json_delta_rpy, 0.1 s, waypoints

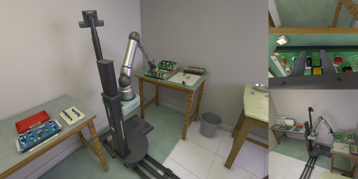R 578 39 36, 43 5 -90, -10 99 0, 30. Base. Camera -602 -723 607, 63 61 -47, 66 -75 -8

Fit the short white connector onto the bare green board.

{"arm": {"position": {"x": -3.1, "y": -13.0, "z": -1.4}, "rotation": {"roll": 0.2, "pitch": -1.1, "yaw": 3.7}}, "base": {"forward": 0.0, "left": -0.7, "turn_left": 0.0}}
